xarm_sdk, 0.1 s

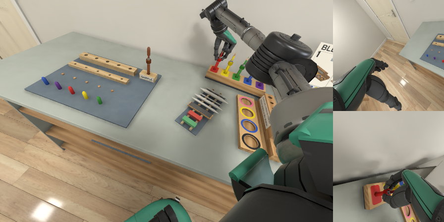R 550 -645 915, -14 2 -99, -19 -98 1, 12, tips 16 35 124, 24 60 125, 6 65 126, -10 43 56, -22 41 51. L 486 287 1289, 0 0 -100, -95 -30 0, 96, tips 15 12 123, 21 -106 124, 4 -106 125, -13 -107 122, -28 -104 102. Base. Head -32 39. Camera 164 -47 1214, 50 -42 -76, -52 -84 11
right.set_servo_cartesian([549.8, -644.9, 915.2, 179.4, 8.3, -10.8])
right.set_gripper_position(110)
right.move_thumb(16.4, 34.6, 124.2)
right.move_index(23.7, 59.6, 125.0)
right.move_middle(6.0, 64.6, 126.0)
right.move_ring(-9.9, 42.7, 55.8)
right.move_little(-22.0, 41.5, 51.1)
left.set_servo_cartesian([485.8, 286.8, 1289.2, -180.0, 0.1, -72.6])
left.set_gripper_position(850)
left.move_thumb(15.1, 12.0, 123.1)
left.move_index(21.1, -105.7, 124.2)
left.move_middle(4.0, -106.2, 125.3)
left.move_ring(-12.5, -106.9, 121.5)
left.move_little(-28.1, -104.4, 102.2)
base.move(0.0, 0.0, 0.0)
head.move(-32.4, 39.1)

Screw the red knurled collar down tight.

right.set_servo_cartesian([547.7, -643.5, 916.7, 180.0, 8.5, -10.2])
right.set_gripper_position(0)
right.move_thumb(15.9, 37.0, 123.7)
right.move_index(23.7, 59.1, 125.0)
right.move_middle(5.6, 62.0, 125.5)
right.move_ring(-9.8, 42.1, 55.7)
right.move_little(-21.3, 40.7, 51.9)
left.set_servo_cartesian([484.6, 287.4, 1289.5, -179.9, 0.0, -72.6])
base.move(0.1, 0.0, 0.0)
head.move(-32.4, 39.0)
